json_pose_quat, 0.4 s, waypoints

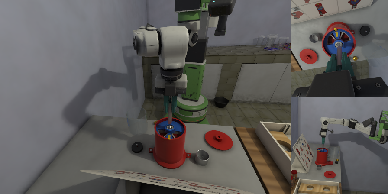R 932 100 254, -1 -1 -100, 29 -96 0, 15. Base. Camera 1300 225 536, -73 -45 -51, -48 87 -7
{"arm": {"position": [0.932, 0.100, 0.254], "rotation": [0.003, 0.989, 0.145, -0.005], "gripper": 0.015}, "base": [0.000, 0.000, 0.000]}

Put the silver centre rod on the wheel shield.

{"arm": {"position": [0.933, 0.101, 0.251], "rotation": [0.002, 0.990, 0.144, -0.003], "gripper": 0.000}, "base": [0.000, 0.000, 0.001]}
